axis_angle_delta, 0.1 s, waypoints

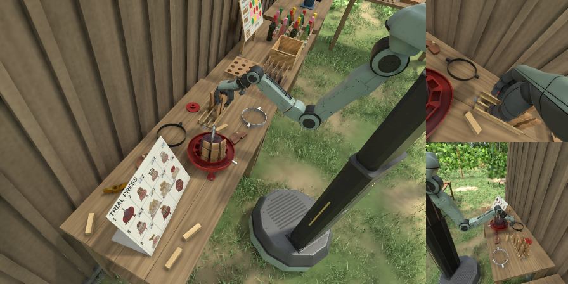R 573 349 221, 2 7 -100, 87 49 5, 23, tips 19 35 149, 31 77 150, 8 76 150, -14 48 80. Base. Camera -304 1028 1158, 53 -39 -75, -51 -85 8

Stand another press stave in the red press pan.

position: 6.0 -2.8 -1.7; rotation: 0.42 -0.27 -0.86 1.2; gripper: 2.3; thumb: 0.0 0.0 0.0; index: 0.0 0.0 0.0; middle: -0.1 0.1 0.0; ring: 0.0 0.0 0.0
base: 0.0 0.0 0.0
